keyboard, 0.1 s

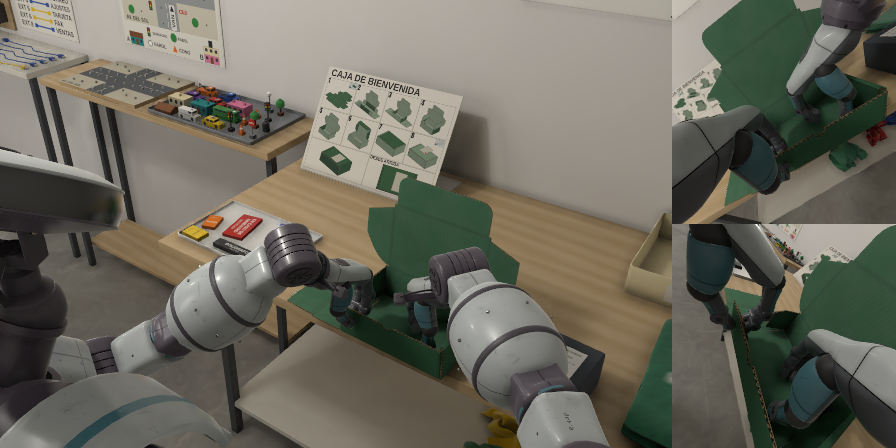R 158 875 1011, 1 100 -1, -13 1 99, 45, tips 25 23 153, 29 86 153, 6 89 154. L 21 848 1030, 6 100 6, -61 8 -79, 5, tips 22 -50 148, 29 -75 152, 6 -77 152. Base. Camera 898, -1 52 85, 100 1 0

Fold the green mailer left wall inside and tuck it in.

L> i1 x5 index 0 1 -1
